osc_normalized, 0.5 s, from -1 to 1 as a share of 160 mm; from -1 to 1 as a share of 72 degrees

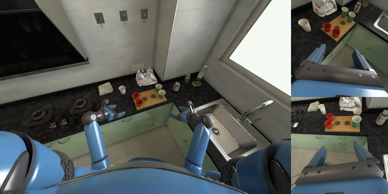R 458 -210 281, 62 45 -65, 59 -80 1, 87. L 458 213 280, 62 -46 -64, -59 -81 0, 87. Base. Head 2 53. Camera 99 5 915, 61 2 -79, 3 -100 0

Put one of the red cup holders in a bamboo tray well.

[0.000, 0.000, 0.000, 0.000, 0.000, 0.000, -0.85, 0.000, 0.000, 0.000, 0.000, 0.000, 0.000, -0.85, 0.430, -0.200, 0.046, 0.000, 0.000]
